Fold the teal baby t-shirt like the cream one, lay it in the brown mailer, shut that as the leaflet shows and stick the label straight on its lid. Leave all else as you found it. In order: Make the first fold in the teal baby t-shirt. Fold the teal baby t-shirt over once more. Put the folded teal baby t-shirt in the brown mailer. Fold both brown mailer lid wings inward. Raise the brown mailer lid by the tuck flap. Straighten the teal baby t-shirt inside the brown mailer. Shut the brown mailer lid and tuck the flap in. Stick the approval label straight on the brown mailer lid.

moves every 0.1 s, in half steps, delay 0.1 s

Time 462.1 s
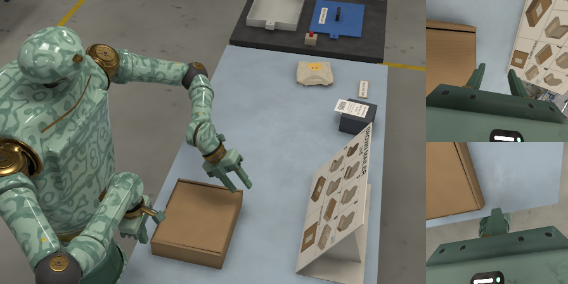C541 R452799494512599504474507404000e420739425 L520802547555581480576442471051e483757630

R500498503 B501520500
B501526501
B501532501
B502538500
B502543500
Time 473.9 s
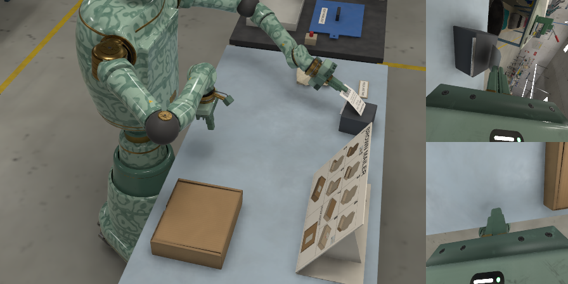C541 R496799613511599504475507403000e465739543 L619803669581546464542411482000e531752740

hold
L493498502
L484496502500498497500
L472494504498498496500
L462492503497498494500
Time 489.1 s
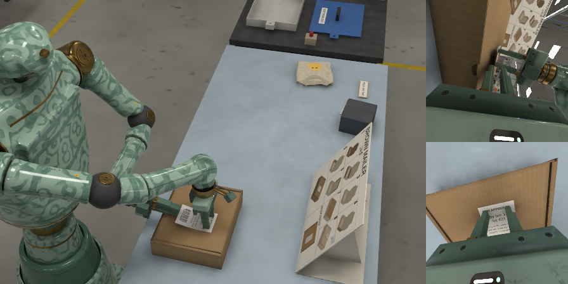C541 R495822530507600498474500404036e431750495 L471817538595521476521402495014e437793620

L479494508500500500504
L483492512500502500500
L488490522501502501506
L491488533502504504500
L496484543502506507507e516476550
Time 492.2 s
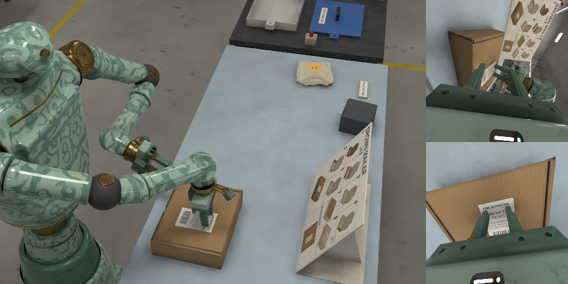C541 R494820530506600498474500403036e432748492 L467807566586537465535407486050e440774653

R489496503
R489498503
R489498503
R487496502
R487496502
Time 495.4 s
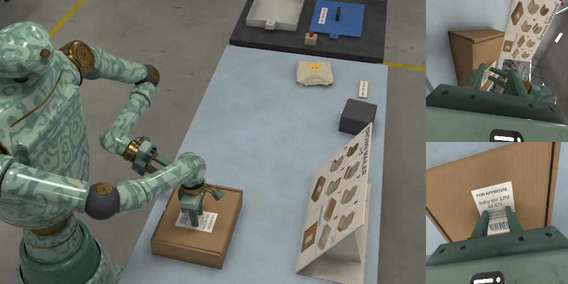C541 R487822532506600498474500403036e431750486 L467807566586537465535407486050e440774653

R492488503
R490492502
R490492502499500499500
R490494502
R489496503
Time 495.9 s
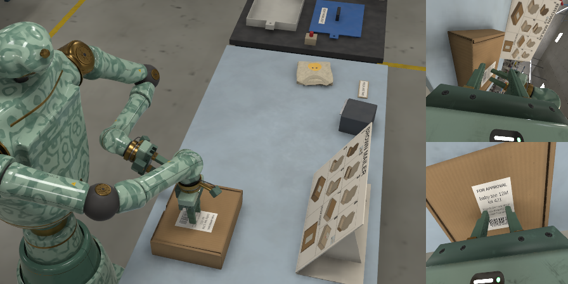C541 R484820533507600498474500403036e431749484 L467807566586537465535407486050e440774653

R489498503
R489496503
R489496503
R487496502
R487498502
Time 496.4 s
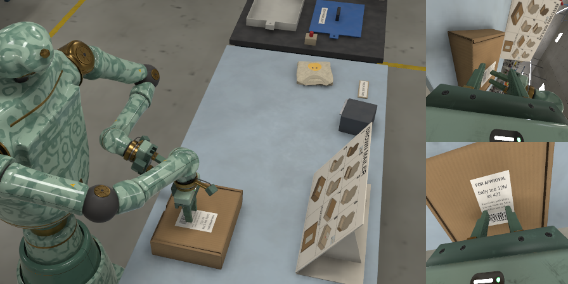C541 R481819534507600498474500403036e431748482 L467807566586537465535407486050e440774653

R489500503
R489502503
R489502503
R487500502
R489502503499500501500
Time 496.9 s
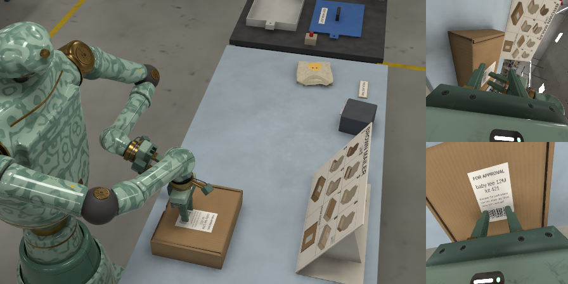C541 R478819534507600498474500403036e430749481 L467807566586537465535407486050e440774653

R492506503
R493508502
R494508500
R497510500
R499510501
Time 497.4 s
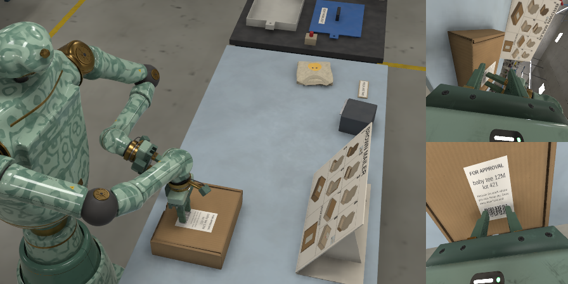C541 R477821535506600497474499403036e430750481 L467807566586537465535407486050e440774653

R500508500
R500506500
R500506500
R500506500
hold
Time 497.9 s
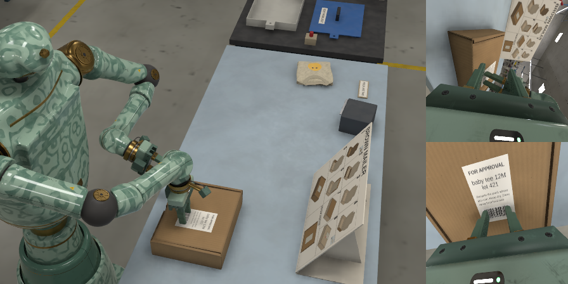C541 R477823535506600498474499403036e430751481 L467807566586537465535407486050e440774653

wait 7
R499502499 L503498503500502500503
R499494499500500500503 L504496507501502501507e507484507
R497482497 L509494514e507478512
R496472499 L513492518500500503504
R494468497 L516490524500502503500
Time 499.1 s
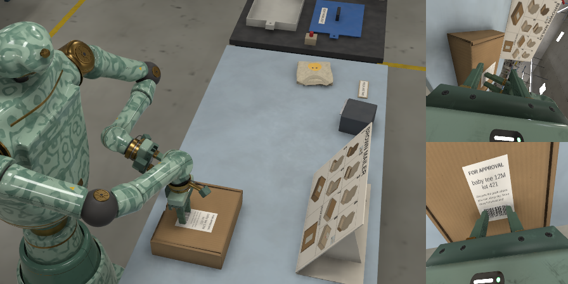C541 R477820534506600498474499403039e430749480 L468806568585538465535408485061e441770655

R493468496500500500507 L519488529502502504503
R490470490 L522488532502502504500
R481474485500500500506 L525486535503502506504
R469472474 L528484537503502506500
R461470463501500499507 L528484540503502506504
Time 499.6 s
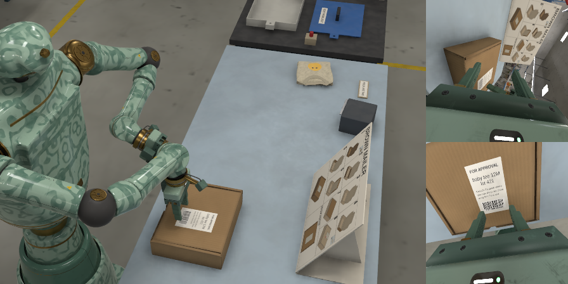C541 R473813532507600498474500403052e430744473 L474803576583543464539410483068e440758665

R452470455 L528484540503504506500
R445470448503500500506 L530484542503504506503
R437470444503500500500 L530484542503502506500
R434472441503500500506 L530484542503502506504
R436472440503500500500 L527484539502502504500
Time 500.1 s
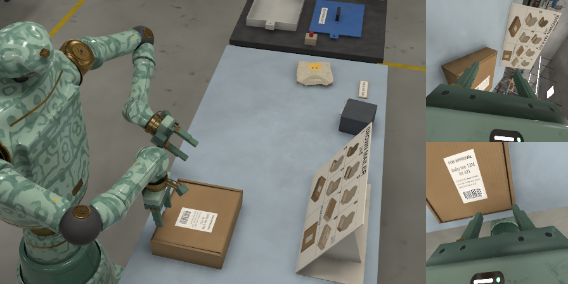C541 R459805519508600500474502403071e421739453 L482799587580548463544412480079e434744675

R436474440504500501507 L525484537502502504503
R436476443504500501500 L524486533502502504500
R440480447503500500506 L522488529502502504504
R450482453 L519490526503502503500
R459484462501500501506 L515492522503502503504
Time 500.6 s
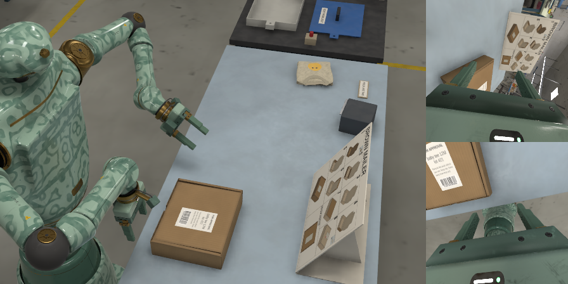C541 R443798504509600504474506404084e407736436 L489795596577552462547414478086e427736680

R471490473501500501500 L510494515
R480494481 L506496508
R490496490500500500500 L503498506
hold
hold
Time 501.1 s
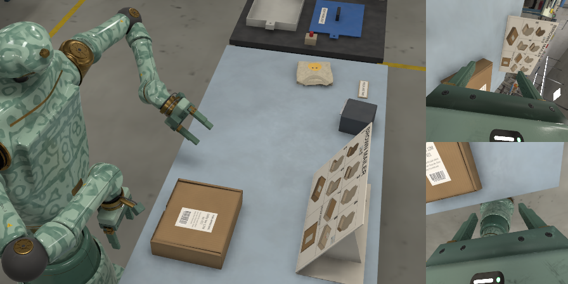C541 R437796499509599505474507404090e401735431 L491794599576553462547415476090e426735681

hold
hold
hold
R499500501 L496498499
hold
hold
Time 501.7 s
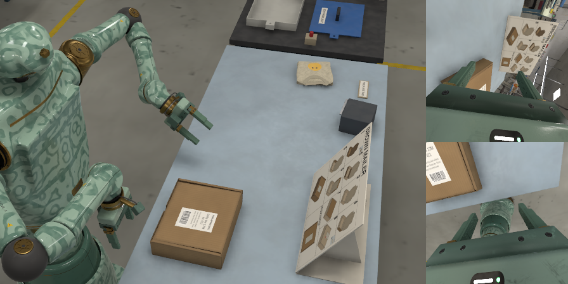C541 R437796499509600505474507404090e402735431 L491794599576553462547415476090e426735681

hold
hold
L500500500
hold
hold
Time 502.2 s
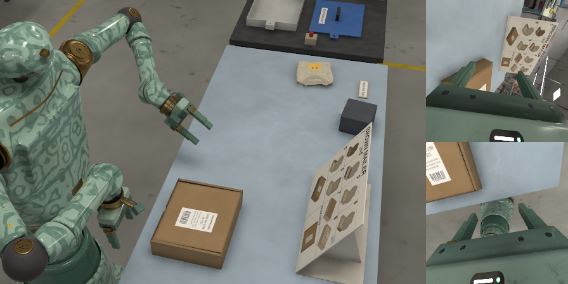C541 R437796499509600505474507404090e402735431 L491794599576553462547415476090e426735681

hold
hold
hold
hold
hold
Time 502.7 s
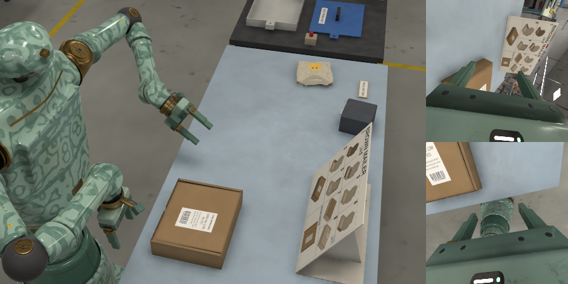C541 R437796499509600505474507404090e402735431 L491794599576553462547415476090e426735681

done
